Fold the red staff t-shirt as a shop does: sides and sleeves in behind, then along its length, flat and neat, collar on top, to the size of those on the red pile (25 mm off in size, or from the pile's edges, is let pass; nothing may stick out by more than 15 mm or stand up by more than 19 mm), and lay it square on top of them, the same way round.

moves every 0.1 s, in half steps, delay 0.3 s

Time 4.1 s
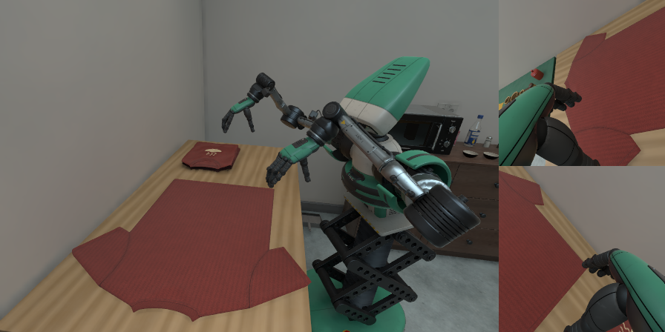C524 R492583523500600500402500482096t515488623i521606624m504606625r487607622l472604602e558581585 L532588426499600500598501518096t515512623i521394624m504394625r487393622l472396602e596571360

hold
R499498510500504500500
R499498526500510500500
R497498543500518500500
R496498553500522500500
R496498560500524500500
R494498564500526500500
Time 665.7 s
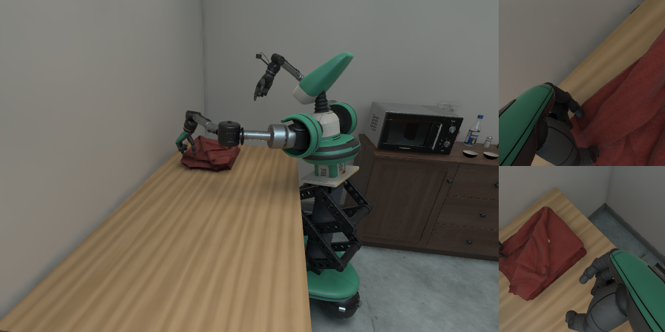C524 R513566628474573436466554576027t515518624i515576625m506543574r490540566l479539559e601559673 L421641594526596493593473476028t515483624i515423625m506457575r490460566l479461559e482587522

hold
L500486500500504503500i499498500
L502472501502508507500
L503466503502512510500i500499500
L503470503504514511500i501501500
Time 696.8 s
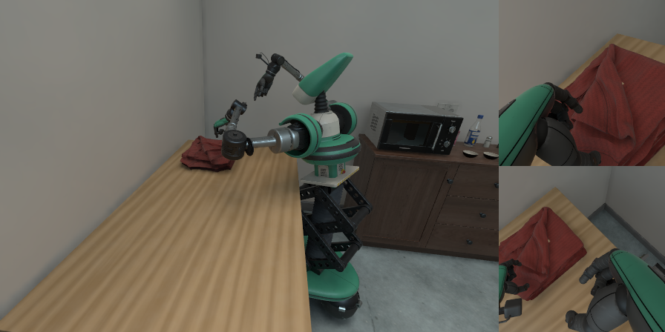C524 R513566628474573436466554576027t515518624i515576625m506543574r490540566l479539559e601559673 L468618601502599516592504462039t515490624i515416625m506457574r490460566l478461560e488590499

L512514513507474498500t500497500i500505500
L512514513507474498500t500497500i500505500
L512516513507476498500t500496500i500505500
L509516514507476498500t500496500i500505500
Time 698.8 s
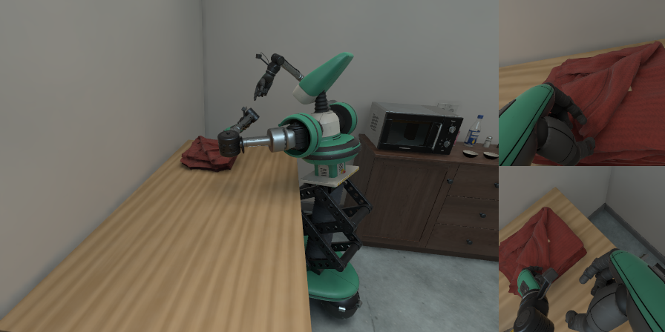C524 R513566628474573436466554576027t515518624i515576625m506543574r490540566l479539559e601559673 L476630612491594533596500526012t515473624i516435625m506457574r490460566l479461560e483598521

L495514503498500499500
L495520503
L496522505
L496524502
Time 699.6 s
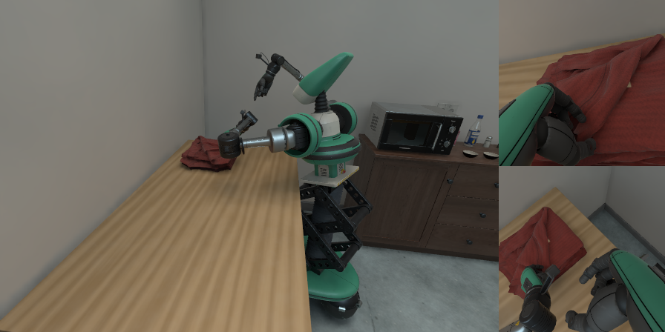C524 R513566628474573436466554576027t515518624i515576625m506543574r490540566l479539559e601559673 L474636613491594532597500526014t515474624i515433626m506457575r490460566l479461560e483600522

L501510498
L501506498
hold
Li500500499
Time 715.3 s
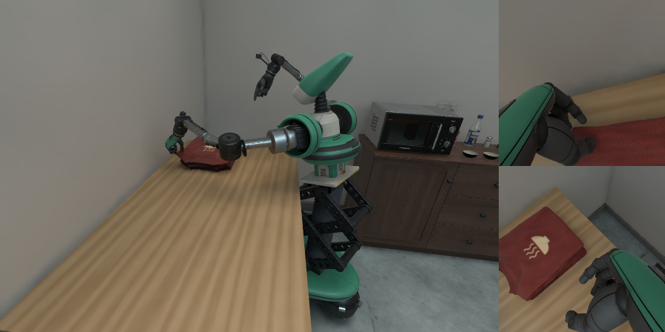C524 R513566628474573436466554576027t515518624i515576625m506543574r490540566l479539559e601559673 L408638589521590538597476502012t515472624i515434626m506456570r490460565l478461557e484598514

L502492501m500500502
hold
Lm500500501
hold
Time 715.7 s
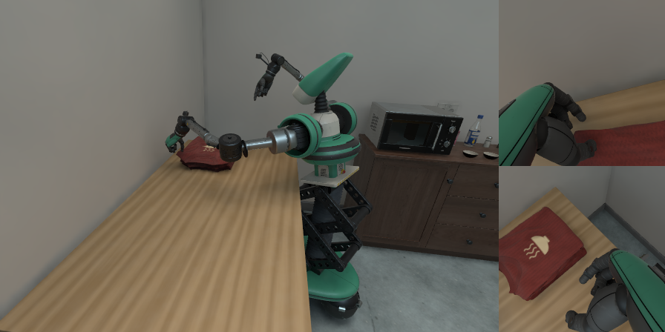C524 R513566628474573436466554576027t515518624i515576625m506543574r490540566l479539559e601559673 L407636589514592538599484502017t515476624i515431626m506456573r490460566l478461559e484598511

L500496500
L501486498
L501474498500504500500
L501464498501506498500
L503460500501506498500
L506462500500508497500
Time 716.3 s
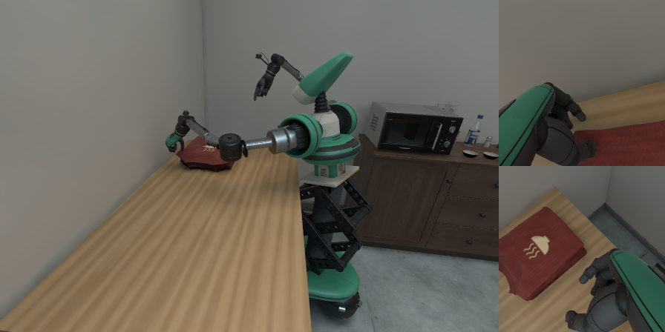C524 R513566628474573436466554576027t515518624i515576625m506543574r490540566l479539559e601559673 L407635589514592537599484502018t515476624i515430626m506456574r490460566l478461559e485598511

L506466500500510494500
L506468500500512494500
L507468501498514493500
L509470502497518492500
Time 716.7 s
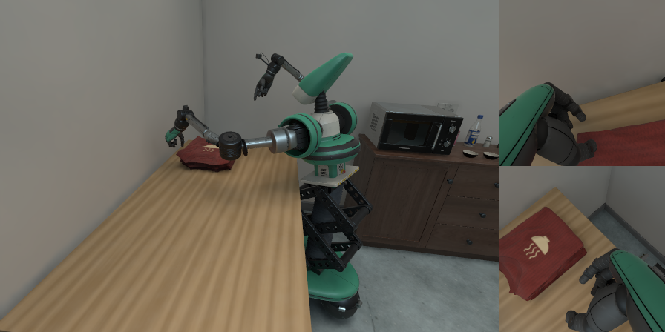C524 R513566628474573436466554576027t515518624i515576625m506543574r490540566l479539559e601559673 L408628589516591537599483498018t515476624i515430626m506456574r490460566l478461559e484596511

L507470504495518490500
L509472502495518490500
L510474504496520489500e495478530
L512480505496520489500
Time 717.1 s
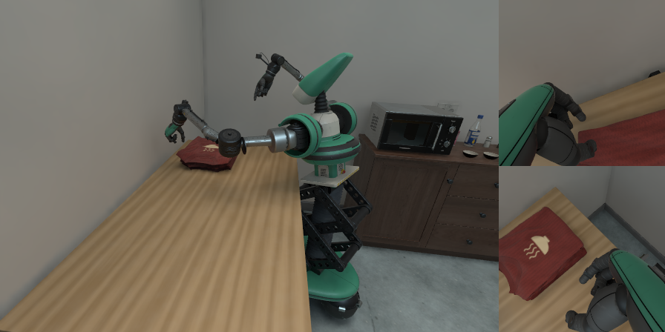C524 R513566628474573436466554576027t515518624i515576625m506543574r490540566l479539559e601559673 L409622589525591534597478488018t515476624i515430626m506456574r490460566l478461559e483594515

L512484505495518490500
L510490506497516492500
L509490505497514492500
L509494502497512495500
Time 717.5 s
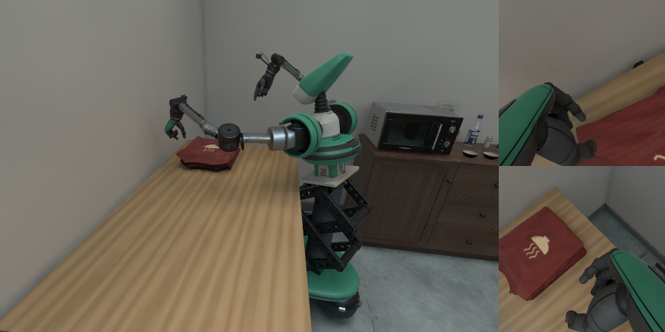C524 R513566628474573436466554576027t515518624i515576625m506543574r490540566l479539559e601559673 L412617590536589527593470476018t515476624i515430626m506456574r490460566l478461559e482590521

L509496502497510495500
L506498500498506496500
L503498503
hold
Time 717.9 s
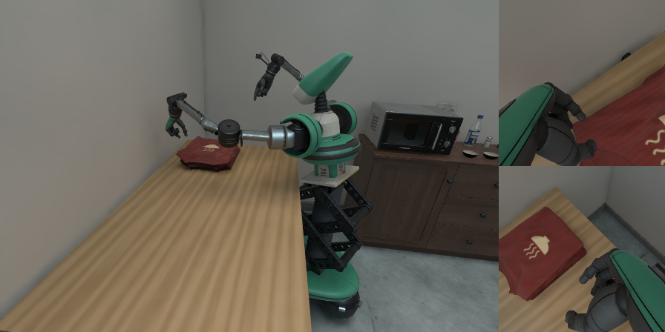C524 R513566628474573436466554576027t515518624i515576625m506543574r490540566l479539559e601559673 L414615591543588521588464468018t515476624i515430626m506456574r490460566l478461559e482588526

hold
L503500503502506504500
L505500507502512507500
L506500511502516510500
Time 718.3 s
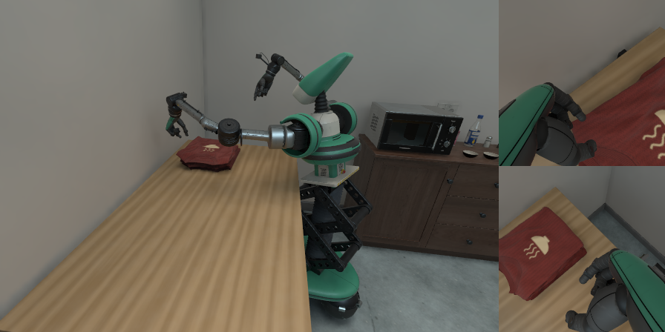C524 R513566628474573436466554576027t515518624i515576625m506543574r490540566l479539559e601559673 L415615591545587519586462466018t515476624i515430626m506456574r490460566l478461559e482587528

L509500514502518513500
L511500515502520513500
L510500516502522513500
L510502519502524515500
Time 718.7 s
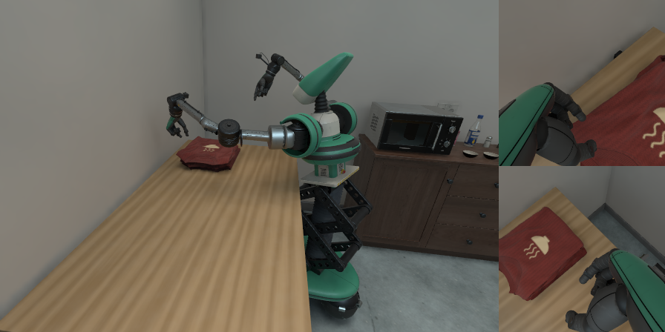C524 R513566628474573436466554576027t515518624i515576625m506543574r490540566l479539559e601559673 L415615592543589517585466460018t515476624i515430626m506456574r490460566l478461559e482588527

L511504521502526515500
L513504522502526515500
L513502525504526517500
L513504527504528520500
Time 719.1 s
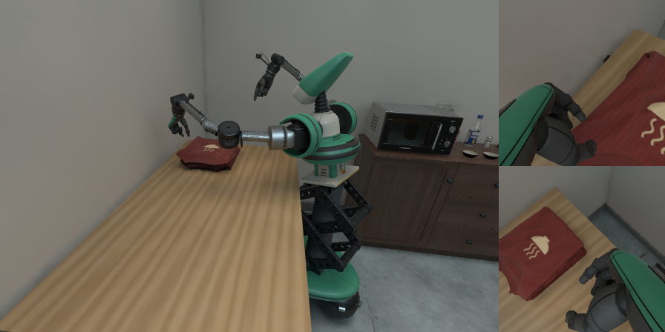C524 R513566628474573436466554576027t515518624i515576625m506543574r490540566l479539559e601559673 L417616595536592512581475446018t515476624i515430626m506456574r490460566l478461559e482590526

L513504527504530520500
L513504530505530518500
L513506530507528517500e500506497
L513508530510528516500e500506494
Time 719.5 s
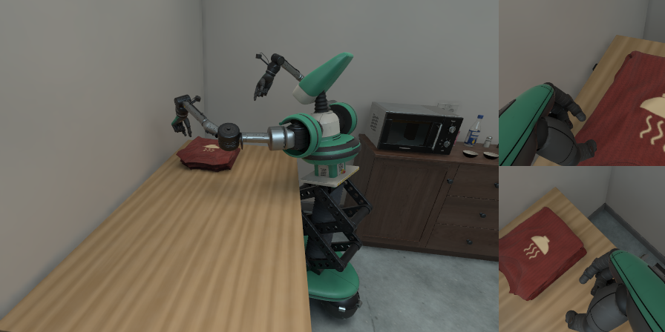C524 R513566628474573436466554576027t515518624i515576625m506543574r490540566l479539559e601559673 L419617600526596507571486431018t515476624i515430626m506456574r490460566l478461559e482592525

L512506529511528518500
L512506532512528516500
L512506532517526514500
L511508533518524513500
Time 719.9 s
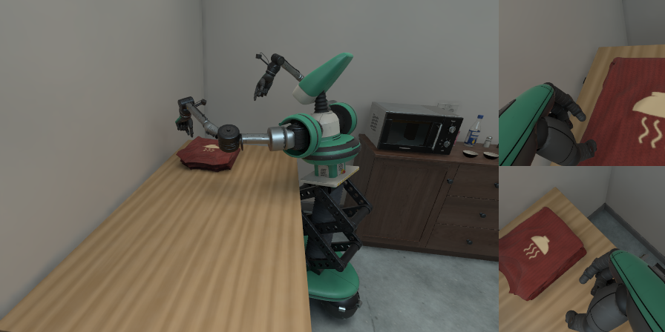C524 R513566628474573436466555576027t515518624i515576625m506543574r490540566l479539559e601559673 L421618607516599507556497418018t515476624i515430626m506456574r490460566l478461559e482593525

L511510533521524513500
L511510536521524513500
L509512535522522511500
L508510533521522510500
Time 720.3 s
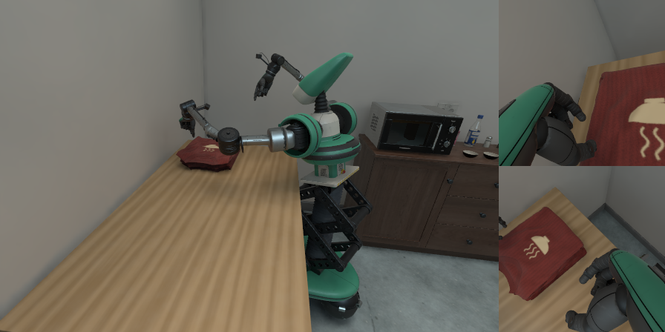C524 R513566628474573436466554576027t515518624i515576625m506543574r490540566l479539559e601559673 L423620613507599515540511409018t515476624i515430626m506456574r490460566l478461559e482597524

L508510533521520510500
L508510533521520510500
L508512531519518509500
L508510531518516507500
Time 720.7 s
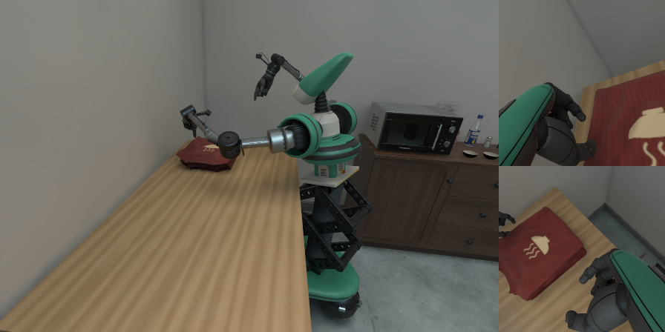C524 R513566628474573436466554576027t515518624i515576625m506543574r490540566l479539559e601559673 L425622621502596528523527406018t515476624i515430626m506456574r490460566l478461559e483601526

L508508528516516506500
L505508525515514508500
L504506522513512506500
L502504513
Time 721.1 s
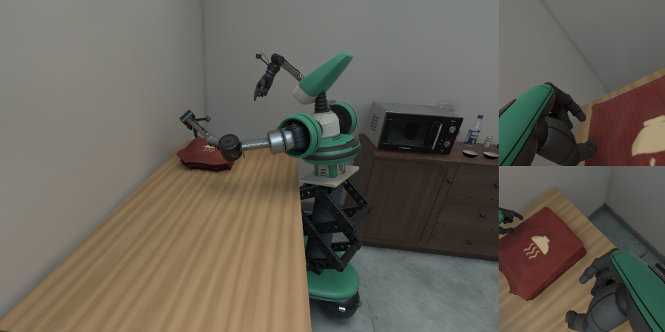C524 R513566628474573436466554576027t515518624i515576625m506543574r490540566l479539559e601559673 L426624628500592540508540409018t515476624i515430626m506456574r490460566l478461559e483606530

L502502504
hold
hold
Lt504498500i499497500m500500501
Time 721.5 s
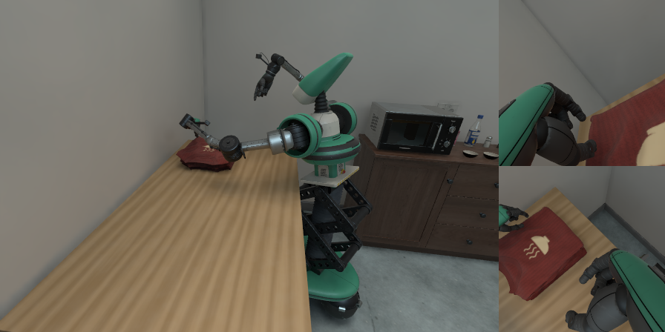C524 R513566628474573436466554576027t515518624i515576625m506543574r490540566l479539559e601559673 L427625633500588547499547412018t515476624i515430626m506456574r490460566l478461559e484608534

Lt528485497i500476499m499498517r500501505l501500501
Lt548465485i502451491m497473545r498491535l500500516
Lt548447469i505440479m496422545r493449554l492478541
Lt522439457i510453476m499400517r493405533l481437537
Lt495449460i509475482m501415484r494404498l481418510
